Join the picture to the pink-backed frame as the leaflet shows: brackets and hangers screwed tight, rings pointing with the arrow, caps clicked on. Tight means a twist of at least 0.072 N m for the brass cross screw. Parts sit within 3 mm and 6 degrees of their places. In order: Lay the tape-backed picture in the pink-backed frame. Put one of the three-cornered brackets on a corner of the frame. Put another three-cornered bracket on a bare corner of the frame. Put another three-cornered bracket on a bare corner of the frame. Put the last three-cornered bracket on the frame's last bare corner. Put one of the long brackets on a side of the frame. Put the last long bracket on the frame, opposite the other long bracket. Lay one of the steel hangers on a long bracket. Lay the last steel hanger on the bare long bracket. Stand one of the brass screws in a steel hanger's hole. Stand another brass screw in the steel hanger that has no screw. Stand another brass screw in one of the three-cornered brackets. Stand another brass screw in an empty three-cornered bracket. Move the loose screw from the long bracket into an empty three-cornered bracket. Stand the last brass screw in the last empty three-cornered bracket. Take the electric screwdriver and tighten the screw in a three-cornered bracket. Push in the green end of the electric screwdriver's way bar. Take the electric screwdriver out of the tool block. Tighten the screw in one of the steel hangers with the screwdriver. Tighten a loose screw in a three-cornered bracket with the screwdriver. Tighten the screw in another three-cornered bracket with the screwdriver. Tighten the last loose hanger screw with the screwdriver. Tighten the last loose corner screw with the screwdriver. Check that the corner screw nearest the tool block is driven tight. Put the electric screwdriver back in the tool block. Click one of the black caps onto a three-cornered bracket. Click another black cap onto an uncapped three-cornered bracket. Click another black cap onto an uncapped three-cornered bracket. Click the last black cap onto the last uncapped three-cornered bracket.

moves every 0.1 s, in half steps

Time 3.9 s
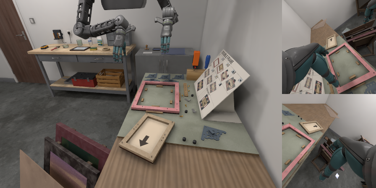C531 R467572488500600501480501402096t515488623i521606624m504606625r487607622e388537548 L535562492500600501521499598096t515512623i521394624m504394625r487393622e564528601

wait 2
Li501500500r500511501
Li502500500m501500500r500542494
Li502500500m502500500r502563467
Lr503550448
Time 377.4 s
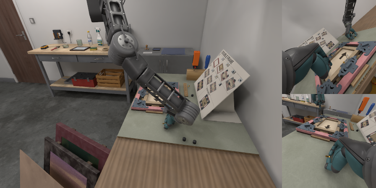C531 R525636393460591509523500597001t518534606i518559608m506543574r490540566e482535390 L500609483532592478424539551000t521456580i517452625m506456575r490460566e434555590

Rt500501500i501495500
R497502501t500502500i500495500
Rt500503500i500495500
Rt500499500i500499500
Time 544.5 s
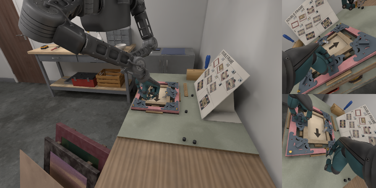C531 R508608414498597476578517560008t517530607i518563608m506545563r490543555e427507369 L497625469500600501402500520015t515468624i523438625m507438625r490458556e516569554

R494496566471518485500e511554512
R494498569470520484500e533560515
R495500572468518486500
R493504570467518488500
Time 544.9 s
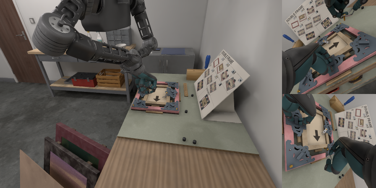C531 R506608427502590456587520546008t517530607i518563608m506545563r490543555e433519372 L497625469500600501402500520016t515469624i523438625m507438625r490458556e516569554

R493506570469518489500
R496504555474514492500
R497502529485508497500
Lt500501500
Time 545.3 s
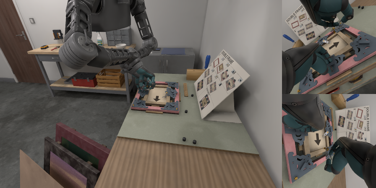C531 R505608437502581441592522533008t517530607i518563608m506545563r490543555e444533379 L497625470500600501402500520016t515469624i523438625m507438625r490458556e516569554

hold
hold
hold
R501500481
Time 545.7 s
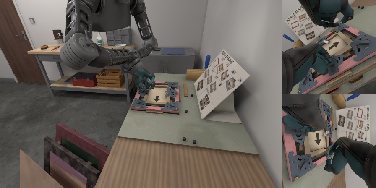C531 R505608437502581441592522533008t517530607i518563608m506545563r490543555e444533380 L497625469500600501402500520016t515469624i523438625m507438625r490458556e516569554

R500500464
R502500448
R503500442t501502498 L500498500
R504500445e472464481 L502486501500502500500
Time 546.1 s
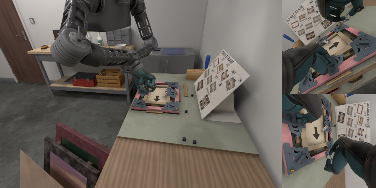C531 R506608428502580441592522533008t517530607i518563608m506545563r490543555e438528376 L497625470500600501402500520016t515469624i523438625m507438625r490458556e516569554

R501500455e478470485 L507470504498504499500t500499500i500499500m500499500r500500501
R502500475 L515456513499510497500t500500501r500501505
L522450525499518494500r500503506
L532456534497528493500r500502506
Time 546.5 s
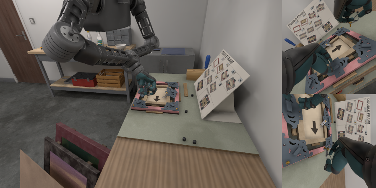C531 R506608421502581441592522533008t518530607i518562608m506545563r490543555e436524374 L499617472502600500404502528017t515469625i523437625m507437625r490459560e521567558

L541464540497536493500r500501505
L545474545497538491500e572456568
L545480545497538491500r500500503e570448572
L546484546496540492500e563440579
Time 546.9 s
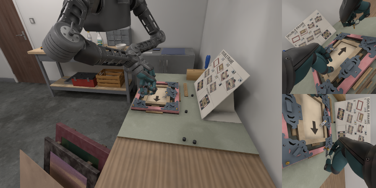C531 R506608422502581441592522533008t518530607i518562608m506545563r490543555e436524374 L508611480507600496415509552017t515470625i523437625m507437625r490460565e534558572

R499498504498500499500 L546486546495540494500e556432584
R498490528494504498500 L547488549495538494500e547426587
R495482554487508498500 L547490549493538493500e537420588
R495486586478512497500 L548492550492540494500
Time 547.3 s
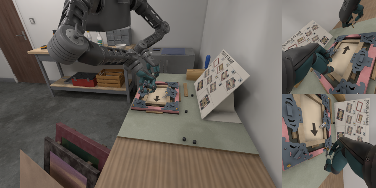C531 R505606426501578437593522530008t518530606i518562608m506545563r490543555e440528376 L518608490510599489433515573017t515470625i523437625m507437625r490460566e544543589

R493498606471516497500 L548492550493540496500
R492516615468518498500 L548492550493538496500
R491534610468518498500e589602628 L548494547491538496500
R491552591471516500500 L548496547489540498500
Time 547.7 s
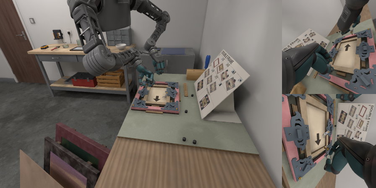C531 R504608448495563422596525514008t518530606i518562608m506545563r490543555e459549397 L528606499510598480456522587018t515470625i523437625m507437625r490460566e546526607

R496560570476512500500 L550496548491540499500
R496556541484508502500 L548496547491540499500
R498546518492504502500 L547498544491538499500
R498530503497502501500 L537500535493530500500
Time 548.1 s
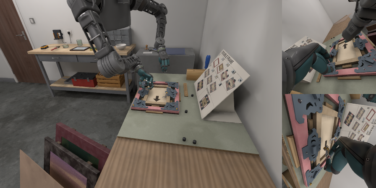C531 R503619458489552415596527504008t518530606i518562608m506545563r490543555e463558413 L538605509505596472483529594018t515470625i523437625m507437625r490460566e541513618

R500516500 L525500524494522501500
R500508500 L518502520496516499500
R501508498 L518502520497516501500
R500506500 L522504525497518501500
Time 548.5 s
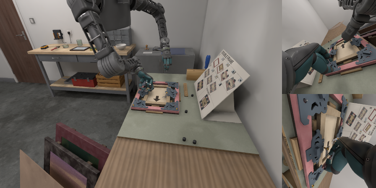C531 R503621458489552415596526504008t518530606i518562608m506545563r490543555e463559414 L543606514500595468496532595018t515470625i523437625m507437625r490460566e536513623

R500504500 L534502532494526501500
L545504540492534502500
R500500500 L555504544490536500500
L552506545490534500500
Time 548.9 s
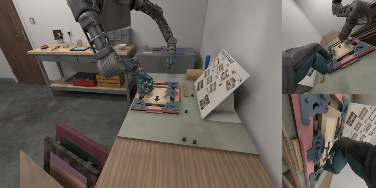C531 R503622458489552415596526504008t518530606i518562608m506545563r490543555e463559415 L551606521493593464517537592018t515470625i523437625m507437625r490460566e533516624

L542512541492530502500
L534514532494522501500
L519510518
hold
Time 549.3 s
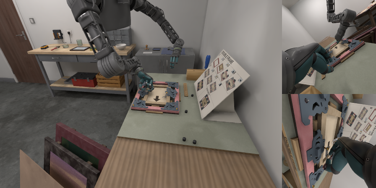C531 R503622458489552415596526504008t518530606i518562608m506545563r490543555e463559415 L558608528486591461531541586018t515470625i523437625m507437625r490460566e534520622

L500500500502500501500
hold
hold
hold
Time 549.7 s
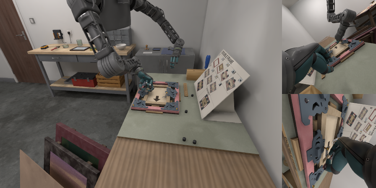C531 R503622458489552415596526504008t518530606i518562608m506545563r490543555e463559415 L558608528486591462530541586018t515470625i523437625m507437625r490460566e534520622

R500500500499500497500
R501502498501498496500
R501504498502498494500
R501504498502498494500
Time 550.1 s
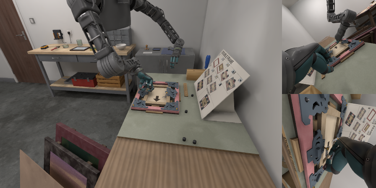C531 R503622457492553416597523505008t518530606i518562608m506545563r490543555e462559414 L558608528486591462530541586018t515470625i523437625m507437625r490460566e534520622

R500504500502498494500
hold
R500502500
R502504501
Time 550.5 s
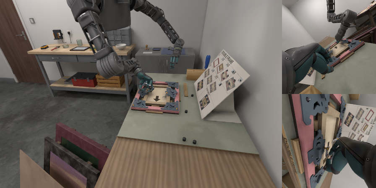C531 R503623457493554416598521506008t518530606i518562608m506545563r490543555e462559414 L558608528486591462530541586018t515470625i523437625m507437625r490460566e534520622

hold
R499504502
R500504500
R500504500
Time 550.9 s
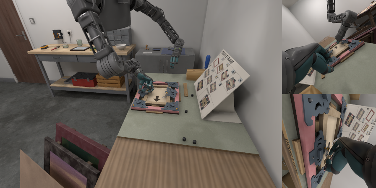C531 R503624458493554416598521506008t518530606i518562608m506545563r490543555e462559414 L558608528486591462530541586018t515470625i523437625m507437625r490460566e534520622

R500504500501500498500t499502499i501494496
R500504500
R500504500
hold
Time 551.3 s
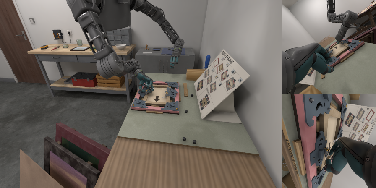C531 R503625458494554416598520506009t517530607i518562607m506545563r490543555e462560414 L558608528486591462530541586018t515470625i523437625m507437625r490460566e534520622

hold
hold
hold
hold
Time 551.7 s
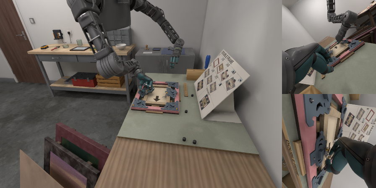C531 R503625458494554416598520506009t517530607i518562607m506545563r490543555e462560414 L558608528486591462530541586018t515470625i523437625m507437625r490460566e534520622

hold
R500500500501502503500
R500500500499510504500e507502507
R500500500499514504500
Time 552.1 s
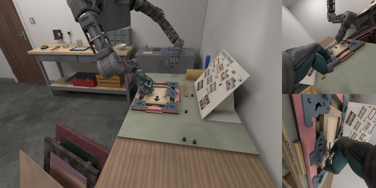C531 R503625458489554416597522502009t517530607i518562607m506545563r490543555e462560415 L558608528486591462530541586018t515470625i523437625m507437625r490460566e534520622

R503500499499516504500
R500502500499512504500
R500502500499508502500
R500502500
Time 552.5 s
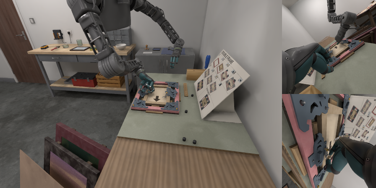C531 R503625458482553417597524494009t517530607i518562607m506545563r490543555e463561417 L558608528486591462530541586018t515470625i523437625m507437625r490460566e534520622

R502504501
Rt500503497i501495498
hold
R499502502
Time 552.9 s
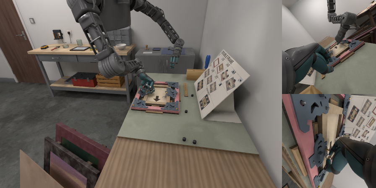C531 R503625458482553417597524494008t517530607i518562607m506545563r490543555e463561418 L558608528486591462530541586018t515470625i523437625m507437625r490460566e534520622

hold
hold
hold
hold
R502502501503502499500
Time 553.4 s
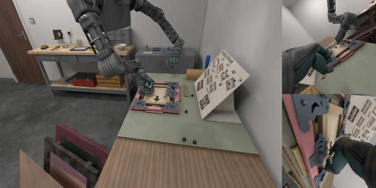C531 R503626458482553417597524494008t517530607i518562608m506545563r490543555e462561418 L558608528486591462530541586018t515470625i523437625m507437625r490460566e534520622

R500502500
R499502502503502499500
R500502500504502498500
R500502500504502498500
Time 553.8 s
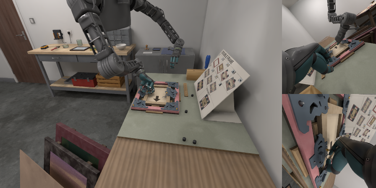C531 R503626458481556419597523493008t517530607i518562608m506545563r490543555e462561417 L558608528486591462530541586018t515470625i523437625m507437625r490460566e534520622

hold
R500502500501502498500
hold
hold
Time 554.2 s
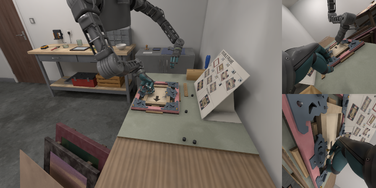C531 R503626458481557420597522492008t517530607i518562608m506545563r490543555e461561417 L558608528486591462530541586018t515470625i523437625m507437625r490460566e534520622

Rt500502499i501496499
Rt500501500i500499500
Rt500499500i500501500
Rt500496501i500503500
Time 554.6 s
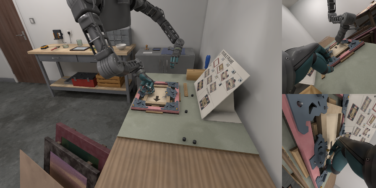C531 R503627458481557420597523492009t517529607i518563608m506545563r490543555e461561417 L558608528486591462530541586018t515470625i523437625m507437625r490460566e534520622

Rt500494501i500506500
Rt500496500i499506500m500499505r500498505
Rt500498499m500498507r500499505
Rm500498507r500499505
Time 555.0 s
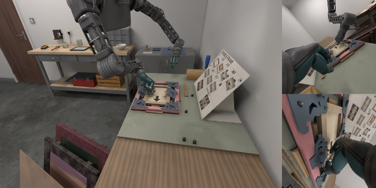C531 R503627458480556420597523492016t517525607i517569608m506544568r490541560e461561417 L558608528486591462530541586018t515470625i523437625m507437625r490460566e534520622

Rm500500506r500499506
Rm500500505
Rr500499504
hold
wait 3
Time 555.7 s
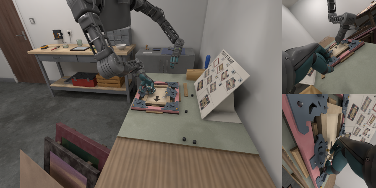C531 R503627458481556420597523492017t517524607i517569608m506543574r490540566e461561417 L558608528486591462530541586018t515470625i523437625m507437625r490460566e534520622

R499496502
R501492503
R501488503
R501484503
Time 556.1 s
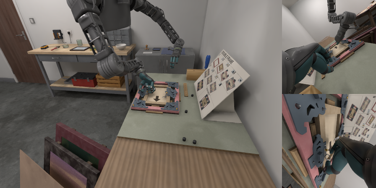C531 R503625458481557420597523492017t517524607i517569608m506543574r490540566e461561417 L558608528486591462530541586018t515470625i523437625m507437625r490460566e534520622

R501478503
R503474507503500499500
R503470509e476510503
R501472506e451524512
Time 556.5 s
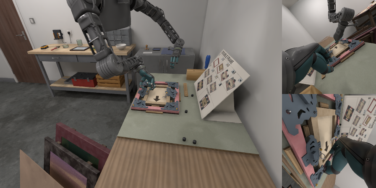C531 R504619460481558421597522493017t517524607i517569608m506543574r490540566e460561417 L558608528486591462530541586018t515470625i523437625m507437625r490460566e534520622

R497484501e456520511
R499494497497500501500
hold
hold
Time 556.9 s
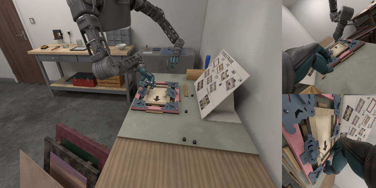C531 R504618460480557420597523492017t517524607i517569608m506543574r490540566e455564418 L558608528486591462530541586018t515470625i523437625m507437625r490460566e534520622

R497500501
hold
R500500500
hold
R502500501501502498500
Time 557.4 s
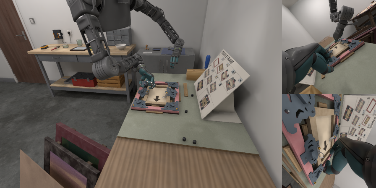C531 R503618460480557420597523492017t517524607i517569608m506543574r490540566e455564418 L558608528486591462530541586018t515470625i523437625m507437625r490460566e534520622

R508494498505508496500
R515486496511514495500
R520484492514520493500
R523488491517526490500
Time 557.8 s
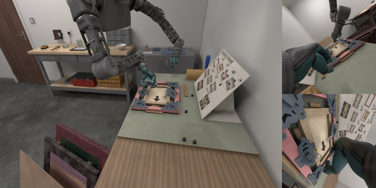C531 R506616459475563426597520485017t517524607i517569608m506543574r490540566e454564418 L558608528486591462530541586018t515470625i523437625m507437625r490460566e534520622

R524492492518530488500
R524492492517530485500
R526494491517530485500
R524496490516530484500
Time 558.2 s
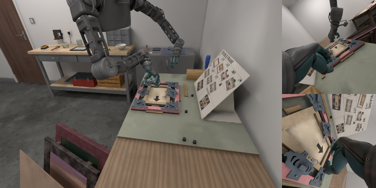C531 R511615458468574441593514466017t517524607i517569608m506543574r490540566e453565419 L558608528486591462530541586018t515470625i523437625m507437625r490460566e534520622

R526498491516530484500
R524498492514528483500
R523500491512528482500
R523500491512530479500e497504505
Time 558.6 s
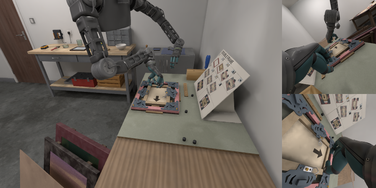C531 R515615457466583456585508448017t517524607i517569608m506543574r490540566e451566421 L558608528486591462530541586018t515470625i523437625m507437625r490460566e534520622

R523502491512530479500
R523502491511530481500
R520504492509528480500
R522504493507528478500
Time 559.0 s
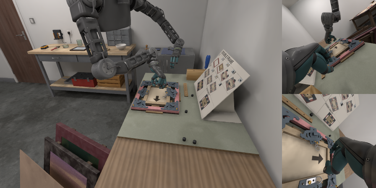C531 R520615456471591470573501431017t517524607i517569608m506543574r490540566e450567423 L558608528486591462530541586018t515470625i523437625m507437625r490460566e534520622

R519506494507530478500
R519508494507530478500
R519508494506530477500
R519510494503528478500
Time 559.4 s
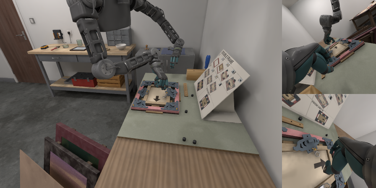C531 R525617455480596480556495417017t517524607i517569608m506543574r490540566e449569427 L558608528486591462530541586018t515470625i523437625m507437625r490460566e534520622

R518512495501528477500
R517514497501530477500
R514516497501530477500e503504521
R512516496499530477500
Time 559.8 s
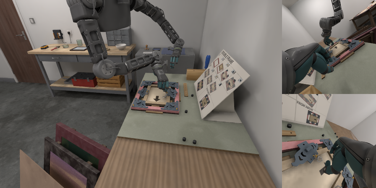C531 R529620454492598484535488407017t517524607i517569608m506543574r490540566e449570432 L558608528486591462530541586018t515470625i523437625m507437625r490460566e534520622

R509518497497528476500
R508522498496528478500
R504524501496526481500
R504522501497520486500
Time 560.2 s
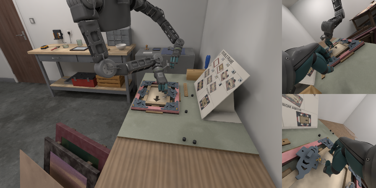C531 R531624453504598482514482403017t517524607i517569608m506543574r490540566e449571438 L558608528486591462530541586018t515470625i523437625m507437625r490460566e534520622

R502514501498512492500
hold
hold
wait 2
R500502500
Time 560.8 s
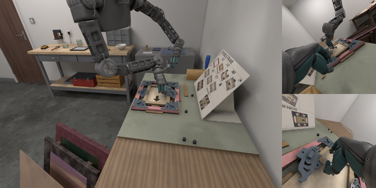C531 R531626453507598481508481402017t517524607i517569608m506543574r490540566e449571440 L558608528486591462530541586018t515470625i523437625m507437625r490460566e534520622

R500506500501498498500
R500510500503498499500
R498512499503496499500
R500512500
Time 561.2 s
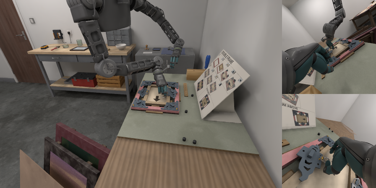C531 R531628453508598483509482402017t517524607i517569608m506543574r490540566e449571439 L558608528486591462530541586018t515470625i523437625m507437625r490460566e534520622

R500512500
R500512500503498499500
R500512500
R498510499
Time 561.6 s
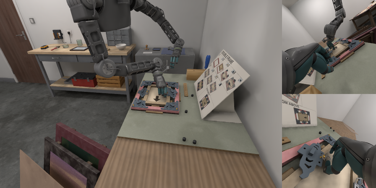C531 R531630454508598484511483402017t517524607i517569608m506543574r490540566e448571439 L558608528486591462530541586018t515470625i523437625m507437625r490460566e534520622

R500510500
R502508501
R500508500
R500506500
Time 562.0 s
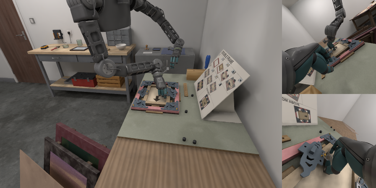C531 R531632454508598484511483402017t517524607i517569608m506543574r490540566e448571440 L558608528486591462530541586018t515470625i523437625m507437625r490460566e534520622

R500504500
hold
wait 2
Rt500505500i500495500
hold
